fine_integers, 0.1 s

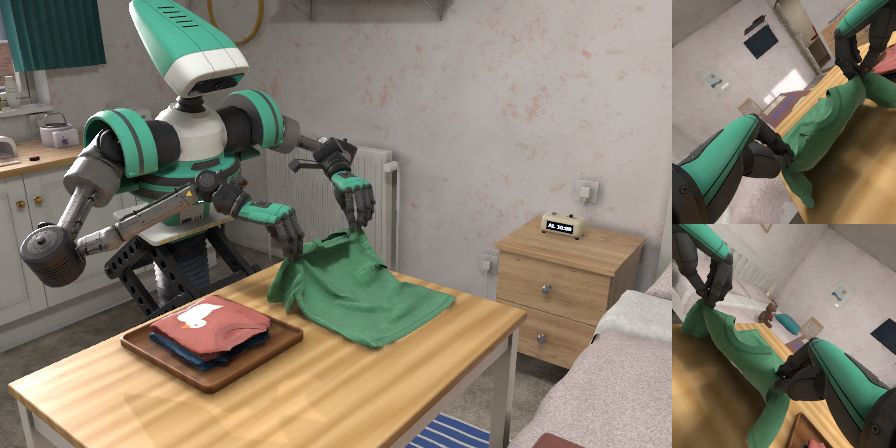R 500 -81 124, 37 18 -91, 82 39 41, 0, tips 15 42 125, 22 54 127, 4 51 126, -13 47 122, -28 49 109. L 498 123 124, 37 -17 -91, -83 38 -41, 0, tips 12 -44 123, 21 -48 125, 5 -52 127, -13 -47 122, -28 -49 109. Base. Camera 1342 -932 604, -61 72 -33, 77 64 -2
49956,-8148,12412,15332,24289,5273,0,1522,4154,12518,2171,5404,12668,390,5063,12625,-1279,4729,12203,-2799,4866,10873,49750,12292,12408,-15487,24204,-5171,0,1248,-4436,12348,2147,-4835,12504,519,-5161,12697,-1268,-4699,12179,-2752,-4873,10912,0,0,0

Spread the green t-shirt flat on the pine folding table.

50205,-8158,12372,15331,24291,5271,0,2116,8605,9780,1846,2627,11252,469,3671,11811,-1277,4803,12199,-2787,4854,10868,49913,12332,12367,-15479,24210,-5161,0,2150,-8376,9834,1820,-2485,11270,489,-3598,11785,-1265,-4745,12175,-2746,-4870,10912,-74,0,0
